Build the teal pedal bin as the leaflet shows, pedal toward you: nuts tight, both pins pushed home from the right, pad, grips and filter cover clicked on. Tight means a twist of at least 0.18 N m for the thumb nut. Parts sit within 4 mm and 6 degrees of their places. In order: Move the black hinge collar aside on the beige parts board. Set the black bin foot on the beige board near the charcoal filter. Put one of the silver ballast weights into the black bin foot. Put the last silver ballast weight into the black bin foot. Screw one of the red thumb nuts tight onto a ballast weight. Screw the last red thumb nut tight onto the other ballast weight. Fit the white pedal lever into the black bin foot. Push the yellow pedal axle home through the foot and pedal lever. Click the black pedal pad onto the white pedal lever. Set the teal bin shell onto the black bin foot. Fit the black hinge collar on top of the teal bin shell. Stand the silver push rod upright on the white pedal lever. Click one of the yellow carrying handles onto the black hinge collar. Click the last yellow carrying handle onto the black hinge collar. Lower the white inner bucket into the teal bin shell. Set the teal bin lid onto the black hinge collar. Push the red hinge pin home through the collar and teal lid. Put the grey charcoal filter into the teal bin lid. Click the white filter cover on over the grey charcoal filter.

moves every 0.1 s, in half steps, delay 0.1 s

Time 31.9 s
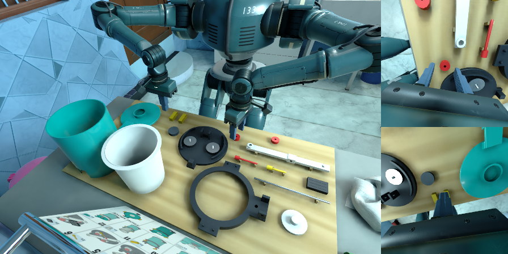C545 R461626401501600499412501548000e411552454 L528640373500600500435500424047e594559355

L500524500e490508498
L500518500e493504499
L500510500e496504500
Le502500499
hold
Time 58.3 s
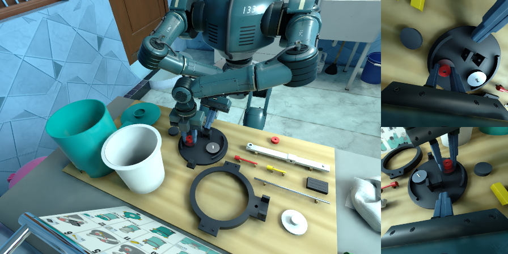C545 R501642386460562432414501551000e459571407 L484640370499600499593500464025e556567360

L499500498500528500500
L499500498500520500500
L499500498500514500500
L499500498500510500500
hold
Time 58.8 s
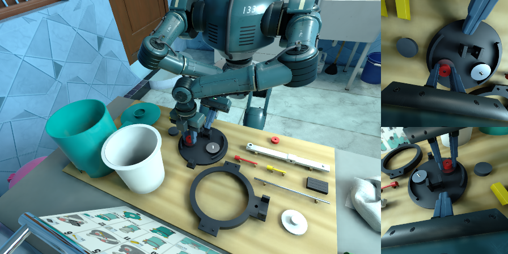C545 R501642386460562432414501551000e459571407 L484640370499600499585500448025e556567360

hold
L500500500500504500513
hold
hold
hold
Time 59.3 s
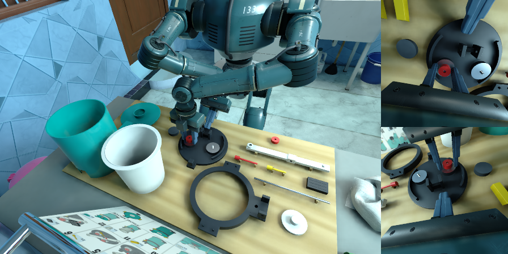C545 R501642386460562432414501551000e459571407 L484640370499600499584500446038e556567360

L499490498
L501468497
L514450498500488500500e519462493
L539444494500468500500
L563452492500446500509
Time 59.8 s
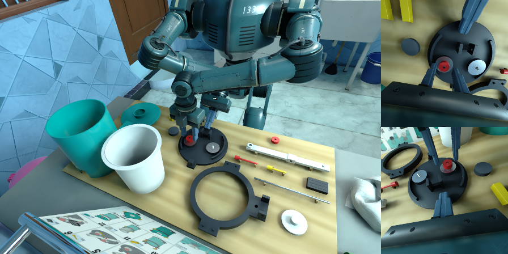C545 R501642386460562432414502551000e459571407 L486632369499600499588500452038e561560359

L574472493502424499500
L580492495502412499500
L581502494502408499500
L580506495502408499500
L581510497502406499500
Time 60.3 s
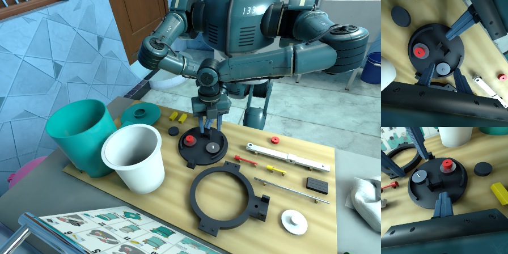C545 R501642386460562432414501551000e459571407 L508626368500600499597500526047e582556355

L581512497500406500500e575494499
L580514495500408500500e577496503
L578516496503408501500e577502507
L579518498503408501500
L581518497500408500500
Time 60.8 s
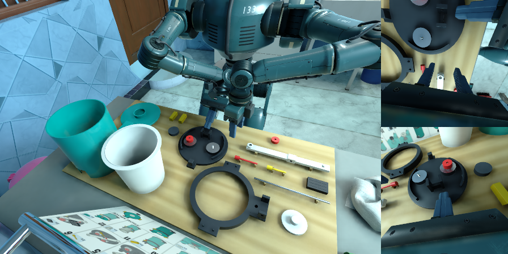C545 R501642386460562432414501551000e459571407 L530630368500600500541500591047e604557356

L580520495500408500500
L580522495502408499500
L581524497502408499500e578514533
L579524498500424500500e576512539
L572522497500452500500e568514540
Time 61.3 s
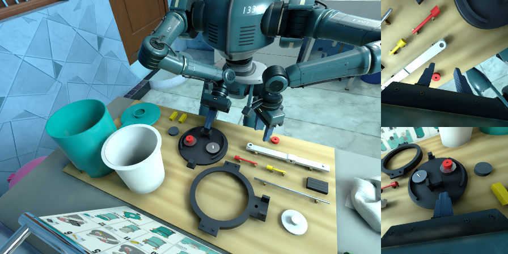C545 R501642386460562432414502551000e459571407 L552636367500600500457500590047e626561365

L552516497499476498500e545510529
L524508499
L504502500502498499500
hold
hold
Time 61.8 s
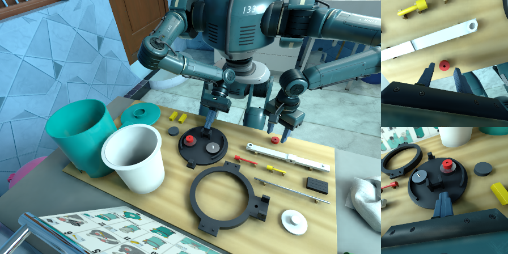C545 R501642386460562432414501551000e459571407 L561639367500600500443500582047e633562369

L499512498
L502522499
L502526499
L499524498
L499518498
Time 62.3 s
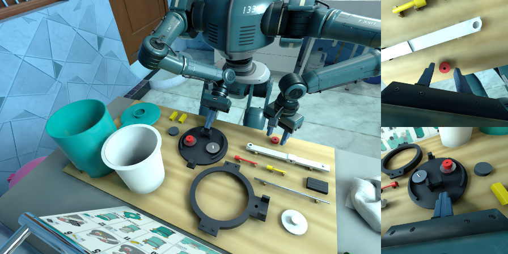C545 R501642386460562432414501551000e459571407 L562643367500600500443500582047e632564369

L500512500
hold
hold
L499500498500500500460
L499500498500500500460
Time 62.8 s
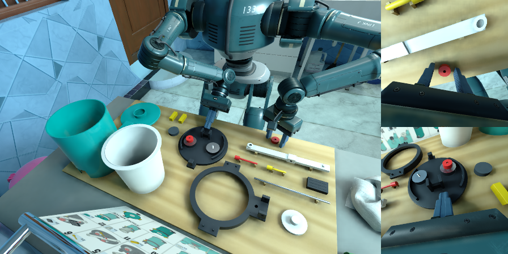C545 R501642386460562432414501551000e459571407 L561645367500600500443500582047e632565368

L499500498500500500460
L500500500500500500465
hold
hold
hold
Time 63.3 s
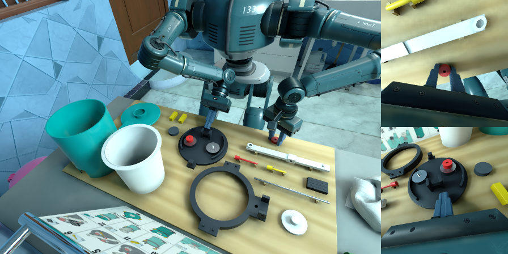C545 R501642386460562432414501551000e459571407 L561645367500600500443500582026e632565368

hold
L497482499
L492462497500496500500
L471452496500476500500
L449450496502456499500e456472473
L432460493502438499500
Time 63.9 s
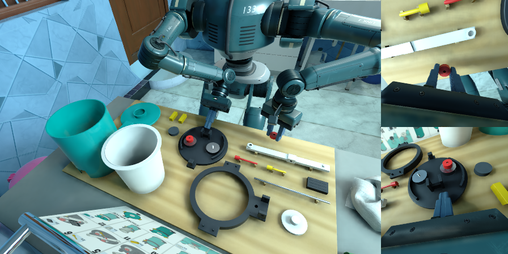C545 R501642386460562432414501551000e459571407 L556635367500600500429500571026e628561366

L424474490500424500500
L422484491500420500500
L420490490500418500500
L420496490500418500500e417496476
L420500490498420501500e420494481
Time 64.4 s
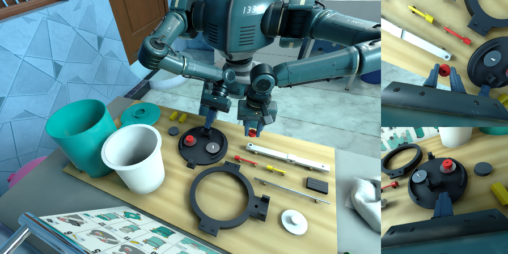C545 R501642386460562432414501551000e459571407 L534631364501600500400501504026e606558357

L420500490498418501500e418500486
L421502492500418500500e422502491
L420506490500420500500
L420510490498426501500
L430514494498446501500
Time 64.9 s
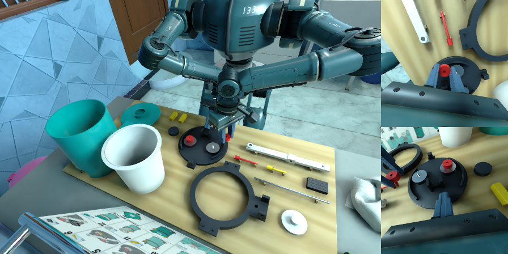C545 R501642386460562432414501551000e459571407 L512632361502600500425501434026e583559354

L445514496499470503500
L469510495501486502500
L490504498500496500500
hold
hold
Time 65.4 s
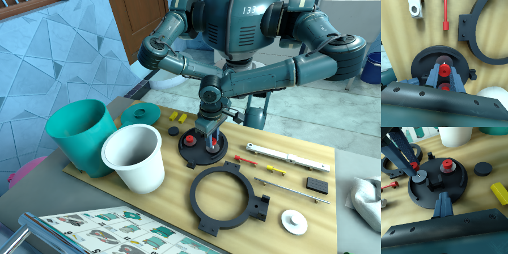C545 R501642386460562432414501551000e459571407 L504634360501600499435500424026e576561355

L503506496500540500500
L503514496500578500500
L501520497500590500500
L499520498500590500500
L499518498500590500500
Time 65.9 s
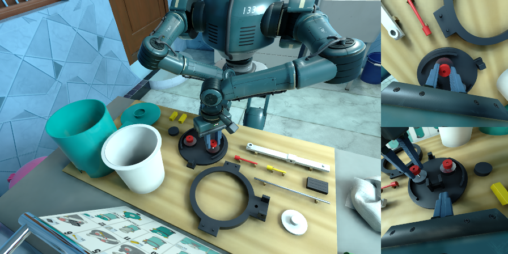C545 R501642386460562432414501551000e459571407 L504637360500600499403500477026e576564355

L500518500498584501500
L499512498500554500500
hold
L499502498500502500500
hold
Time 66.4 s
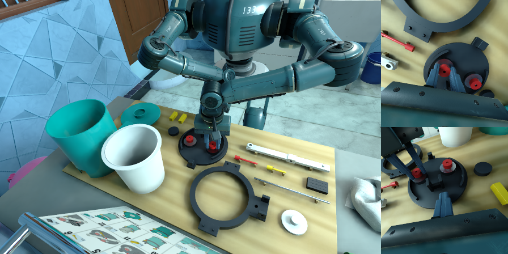C545 R501642386460562432414501551000e459571407 L504639360500600499402500518025e576565355

L499502498500508500500e498490501
L499502498500548500500
L499502498499592498500
L501502497499612498500
L501502497499616498500
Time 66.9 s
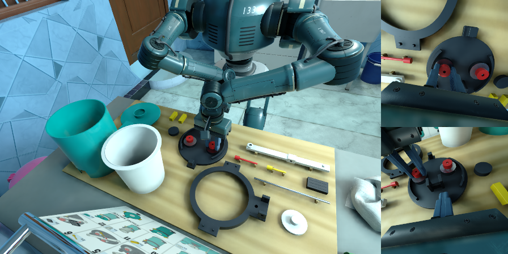C545 R501642386460562432414501551000e459571407 L504639360500600499428500569025e576564355

L501502497497618499500
L501502497497616499500
L501502497497616499500
L501502497496618497500
L501502497496618497500e494492501
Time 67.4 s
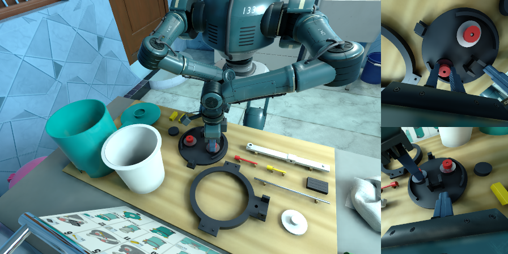C545 R501642386460562432414501551000e459571407 L504639360500600500530500595025e576565355

L501502497497618499500
L501502497497616499500
L500502496497616499500
L500502496497616499500
L500502496497616499500
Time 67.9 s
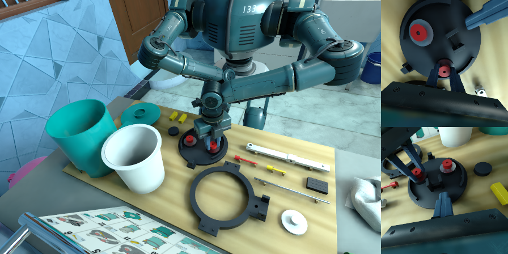C545 R501642386460562432414501551000e459571407 L504639360500600499599500516025e576564355

L500502496499618498500
L500502496499618498500
L500502496497616499500
L500502496496616497500
L498502496496616497500e496494500
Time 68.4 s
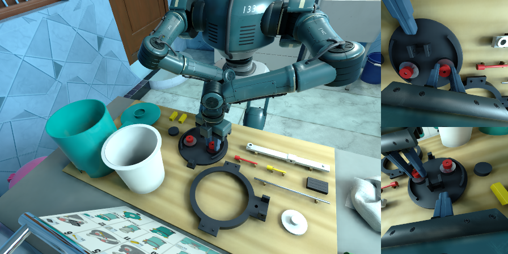C545 R501642386460562432414501551000e459571407 L505639360500600500558500418025e577565355

L498502496497610499513
L498502496497568499500
L499500498497524499500
hold
hold
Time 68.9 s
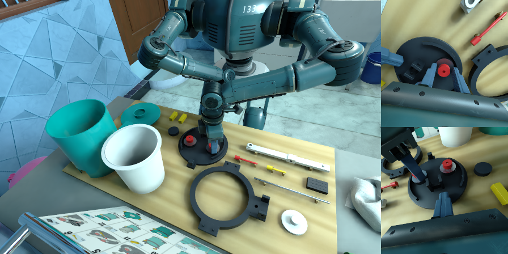C545 R501642386460562432414501551000e459571407 L504639360500600499508499400038e577564355

hold
L499502498500452500500
L500502500500406500500
L500502500501390502500e499498498
L500502500501390502500
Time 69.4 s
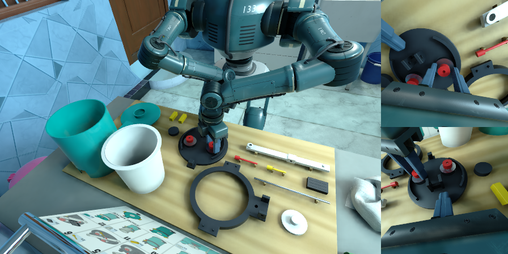C545 R501642386460562432414501551000e459571407 L504639360500600499560499420038e576564355

L499502498501390502500
L499502498501388502500
L500500500501388502500e499498498
L500500500501390502500
L500500500501390502500
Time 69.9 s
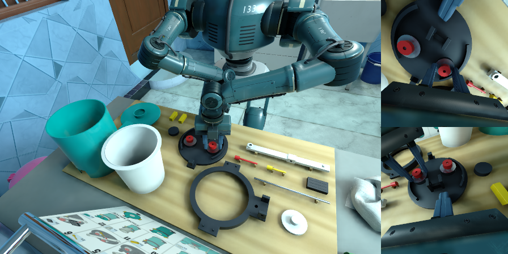C545 R501642386460562432414501551000e459571407 L504639360500600499599500513038e576564355

L499500498501388502500
L499502498501388502500e497496499
L500502500501390502500
L500500500501390502500
L500500500501390502500
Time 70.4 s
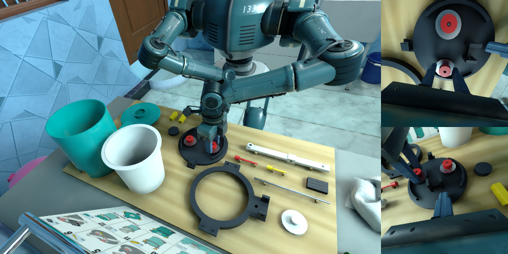C545 R501642386460562432414501551000e459571407 L504639360500600499538501593038e577564355

L499500498501388502500
L499502498501388502500e497496499
L500502500501390502500
L500500500502390499500
L500500500502388499500
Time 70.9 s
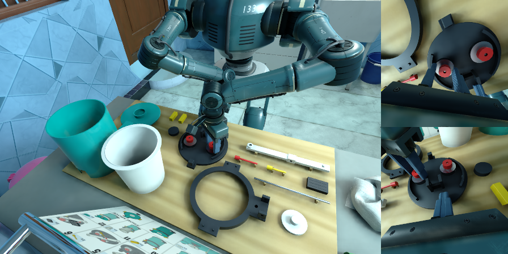C545 R501642386460562432414501551000e459571407 L505639360500600499438501578038e576565355

L499500498501388502500
L500502500499390503500e502498499
L500502500501390502500
L497500499501390502500
L499500498501388502500e497498499
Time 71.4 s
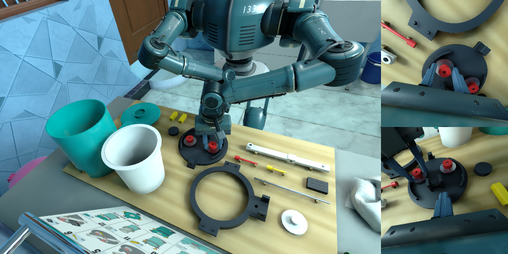C545 R501642386460562432414501551000e459571407 L504639360500600499401499484038e577565355

L500500500501388502500
L500500500500398500462
L499502498502436499500
L499502498
L500500500500496500500
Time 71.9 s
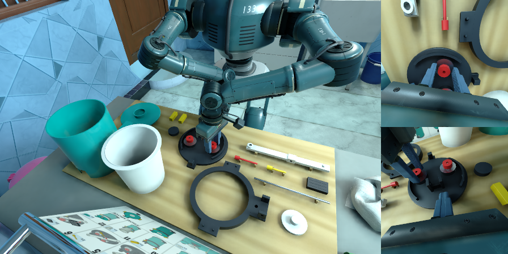C545 R501642386460562432414501551000e459571407 L504639360500600499436499424038e576565355

L500500500
hold
hold
hold
hold
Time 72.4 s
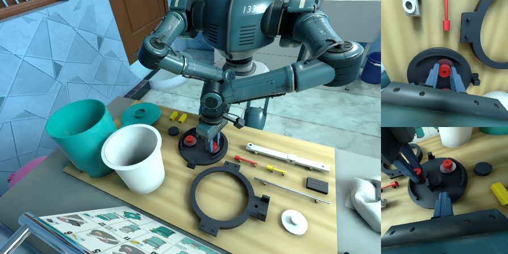C545 R501642386460562432414501551000e459571407 L505639360500600499436499423026e576565355

hold
L499502498500548500500
L499502498500594500500
L499500498500610500500
L499500498499610498500e497496499
L499500498499612498500
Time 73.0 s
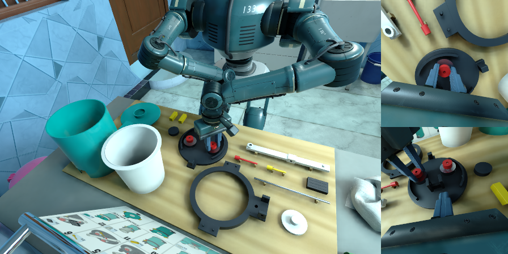C545 R501642386460562432414501551000e459571407 L504639360500600499402499480026e577565355

L499500498499612498500
L499500498499612498500
L501500497496610497500
L501500497496610497500e497494499
L501500497496610497500
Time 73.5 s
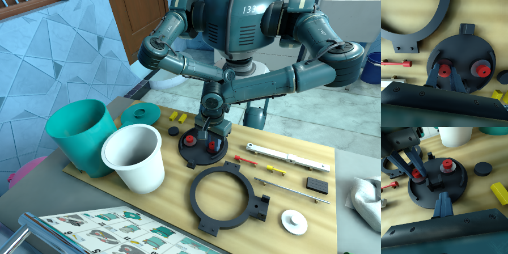C545 R501642386460562432414501551000e459571407 L504639360499600499434500575026e577565355

L501500497496612497500
L501500497496612497500
L501500497496612497500
L501500497497610499500
L501500497497610499500
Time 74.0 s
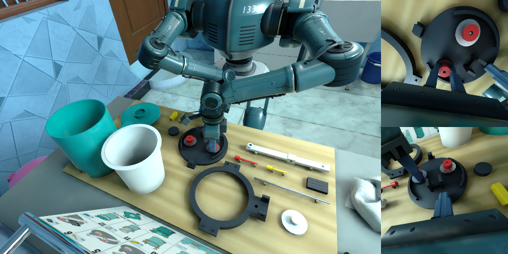C545 R501642386460562432414501551000e459571407 L504639360500600499533501594026e576565355

L501500497497612499500e497494499
L501500497497612499500
L500500496497612499500
L500500496499612498500
L500500496499610498500
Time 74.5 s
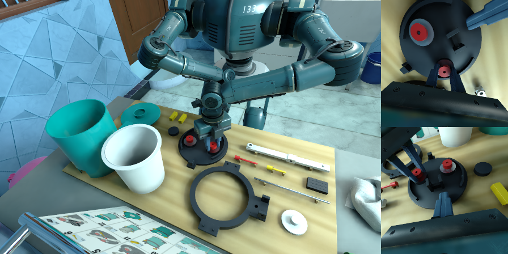C545 R501642386460562432414501551000e459571407 L504639360500600499598500517026e576565355

L500500496497610499500
L500500496497610499500
L500500496496612497500
L500500496496610497500
L498500496496610497500e496492500
